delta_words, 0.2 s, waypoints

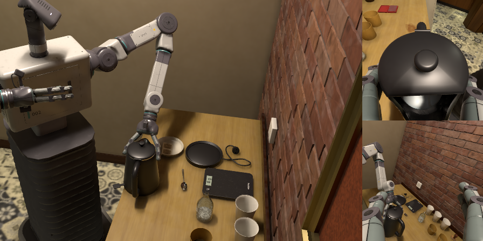R -332 683 1049, 88 7 47, 45 -43 -78, 126, tips 0 -75 146, 12 74 147, -12 74 147. L -105 1122 1260, -16 67 -72, -98 0 21, 126, tips 0 74 146, 12 -72 147, -12 -73 147. Camera 1286, 3 60 80, 100 -5 0

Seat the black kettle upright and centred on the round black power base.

R right 0 L right 0 close 9t500494500i500508500m500508500
